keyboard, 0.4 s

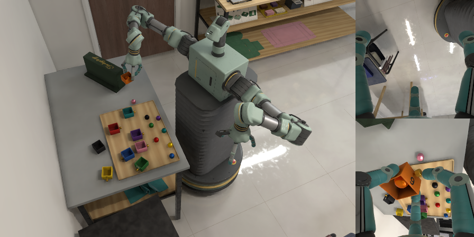R -255 1275 1325, -16 98 -13, 91 10 -40, 45, tips 0 -37 146, 20 11 144, -26 18 147. L 264 1158 754, 0 100 0, -62 0 78, 142, tips 0 82 147, 71 -41 147, -71 -41 147. Base. Camera 1467, 1 79 62, 100 -1 0

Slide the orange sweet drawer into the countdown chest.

R> a19 w109 k1 q7 j1 x15 middle -1 0 0 L> w1
